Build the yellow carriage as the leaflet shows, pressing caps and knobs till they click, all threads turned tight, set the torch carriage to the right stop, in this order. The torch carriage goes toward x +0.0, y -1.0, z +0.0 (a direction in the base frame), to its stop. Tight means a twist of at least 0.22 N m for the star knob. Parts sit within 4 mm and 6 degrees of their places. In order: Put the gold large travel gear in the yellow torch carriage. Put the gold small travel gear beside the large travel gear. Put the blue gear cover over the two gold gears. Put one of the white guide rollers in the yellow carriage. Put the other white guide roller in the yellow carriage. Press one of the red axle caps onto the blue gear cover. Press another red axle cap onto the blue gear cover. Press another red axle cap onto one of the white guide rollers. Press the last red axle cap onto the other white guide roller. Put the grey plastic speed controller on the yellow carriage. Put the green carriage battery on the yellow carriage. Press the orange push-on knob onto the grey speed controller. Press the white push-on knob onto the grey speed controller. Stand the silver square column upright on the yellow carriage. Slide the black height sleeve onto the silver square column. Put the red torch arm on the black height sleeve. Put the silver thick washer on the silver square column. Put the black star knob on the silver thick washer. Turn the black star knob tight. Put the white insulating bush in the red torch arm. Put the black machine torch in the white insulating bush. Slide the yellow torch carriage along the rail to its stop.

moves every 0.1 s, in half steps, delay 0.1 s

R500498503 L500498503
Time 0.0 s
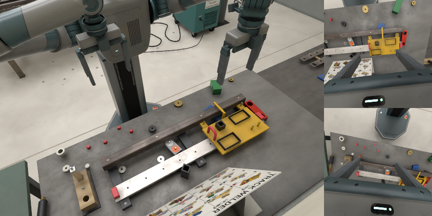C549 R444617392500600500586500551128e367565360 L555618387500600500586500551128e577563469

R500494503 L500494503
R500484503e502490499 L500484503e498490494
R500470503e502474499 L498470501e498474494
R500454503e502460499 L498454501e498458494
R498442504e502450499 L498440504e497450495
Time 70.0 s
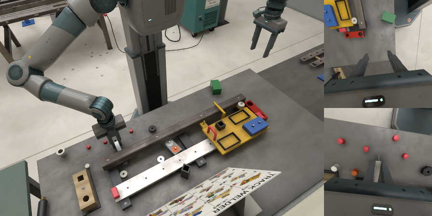C549 R433706373500600499588500548019e355620404 L607646460500600500452500588069e643573537

R483498542502482499500
R481498543500482500500e484482512
R484498539500482500500
R488498528500486500500
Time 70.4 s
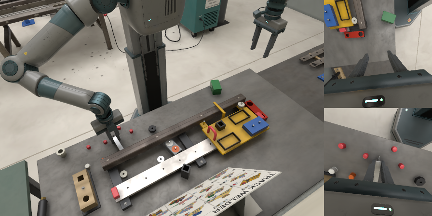C549 R429706380501600500581500559019e351615406 L607646460500600500452500588069e643573537

R494496516
R497488507
R498478501
R500464500
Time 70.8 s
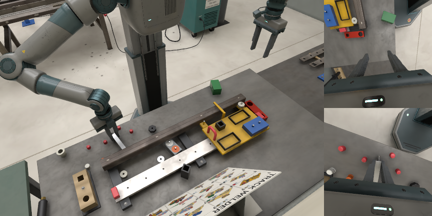C549 R428706383501600500578499562019e350613406 L607646460500600500452500588069e643573537

R500454500
R500452503
R498460501
R500474503
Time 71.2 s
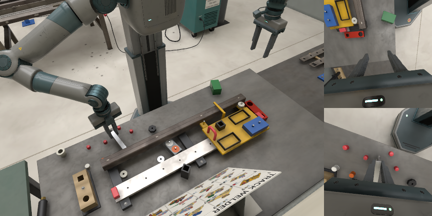C549 R428699383501600500578500562019e349609405 L607646460500600500452500588069e643573537

hold
hold
hold
R498480501
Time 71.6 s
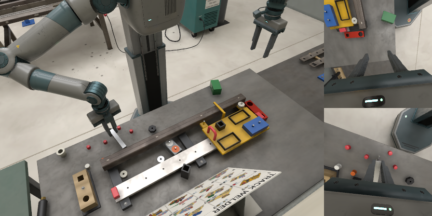C549 R428696383501600500578499562019e349607404 L607646460500600500452500588069e643573537

R498462501
R498436501500504500500
R496422498500510500500
R479426488500522500500
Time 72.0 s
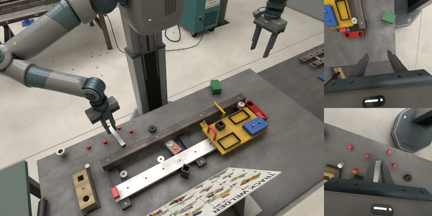C549 R428690383501600500579500561019e348603403 L607646460500600500452500588069e643573537

R458444476500534500500
R439472463500544500500
R427498454500548500500
R423514451500548500500
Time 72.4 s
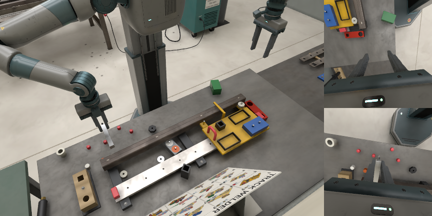C549 R421681378500600500590500544019e345586401 L607646460500600500452500588069e643573537

R422520450500548500500
R421520448498548501500
R421518448498548501500
R421518451498546501500
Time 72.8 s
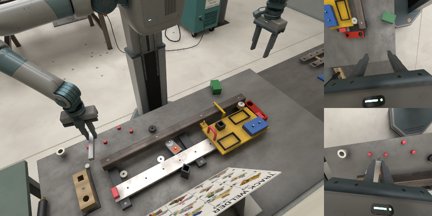C549 R406686368500600501599500513019e345568399 L607646460500600500452500588069e643573537

R421520451497546500500
R421520451497548500500
R422522450498546501500
R434536459500540500500
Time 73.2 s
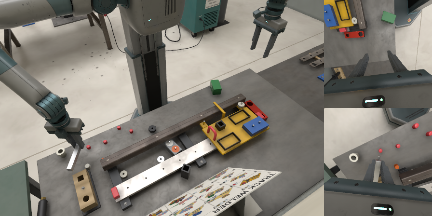C549 R395689361501600500599499489019e345563398 L607646460500600500452500588069e643573537

R450552467500532500500
R470560482498520501500
R484556492498510501500
R494536499
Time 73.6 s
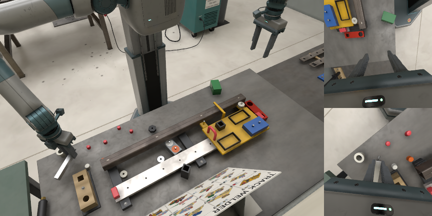C549 R386698355501600501596499471019e344570399 L607646460500600500452500588069e643573537

hold
hold
hold
hold
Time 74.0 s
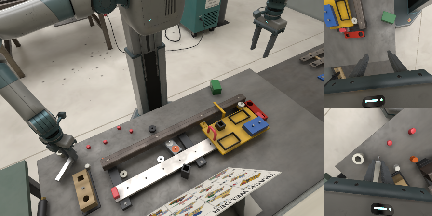C549 R386702355501600501596500471019e344576400 L607646460500600500452500588069e643573537

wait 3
R501496502
hold
hold
R500510503498500501500
R500522503
R498526504
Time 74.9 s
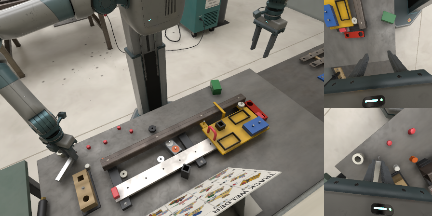C549 R386703355500600500596500471019e344578400 L607646460500600500452500588069e643573537

R500522503
hold
R500504503
hold
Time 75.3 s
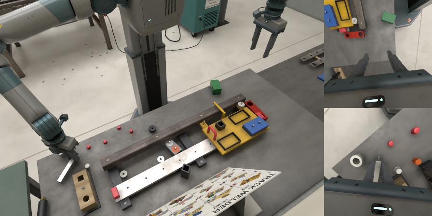C549 R386706355500600500596500471019e344581401 L607646460500600500452500588069e643573537

hold
hold
R500498503500500500511
hold
hold
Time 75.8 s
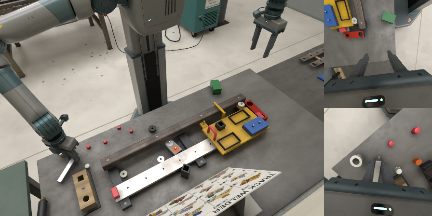C549 R386707355500600500596500471030e344581401 L607646460500600500452500588069e643573537

hold
R501496502
R501480502
R500460503
R498432501
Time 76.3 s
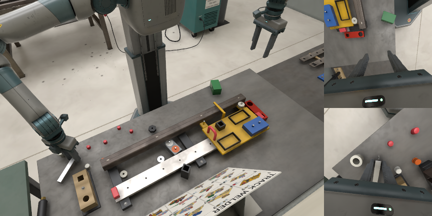C549 R386705355500600500596500471030e344580401 L607646460500600500452500588069e643573537

R504410502500504500500
R525402494500516500500
R554410486500528500509
R587436474502538499500
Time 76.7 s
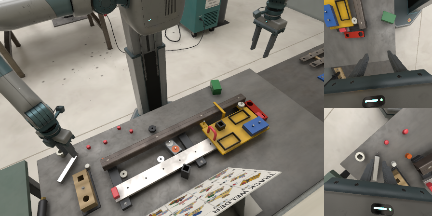C549 R390689354500600500593500464034e345564399 L607646460500600500452500588069e643573537

R609460466500542500500
R618478462500544500500
R623486459500544500500
R625486458500544500500
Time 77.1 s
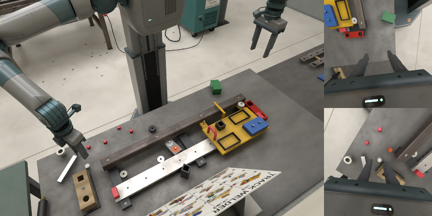C549 R406684349500600500583500444039e345581400 L607646460500600500452500588069e643573537

R630486458500544500500
R631484460498544501500
R631486460498542501500
R624498460497542500500
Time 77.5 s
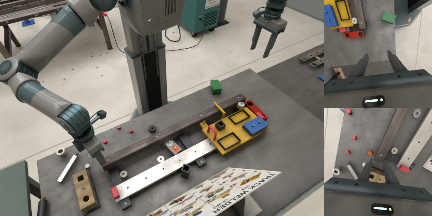C549 R428682341500600501566500425039e358611394 L607646460500600500452500588069e643573537

R612518464497540500500
R579550476497530500500
R543576489e556558499
R515580497
